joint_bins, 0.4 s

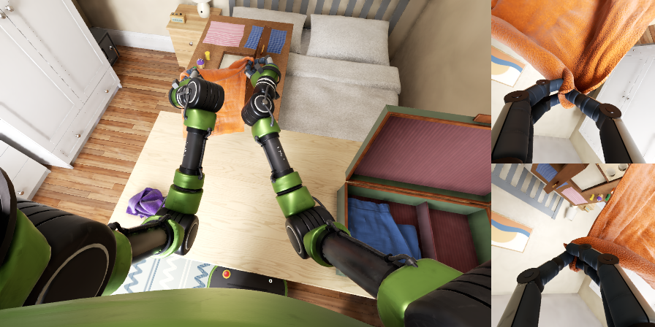R joints -30 23 86 -74 -42 -60, 757 72 492, 87 38 -33, -50 71 -50, 0, tips 0 -7 144, 12 -1 146, -12 5 147. L joints -8 12 115 -51 -96 -36, 659 283 488, 88 27 -38, -43 80 -42, 0, tips 0 -4 141, 12 -20 145, -12 -20 145. Torso joints 845. Base. Head 8 62. Camera 99 10 1032, 46 7 -88, 14 -99 0

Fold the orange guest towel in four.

129 127 123 153 116 116 0 128 128 128 128 128 128 128 128 128 132 122 122 142 129 121 0 128 128 128 128 128 128 128 128 128 128 128 128 128 128 128
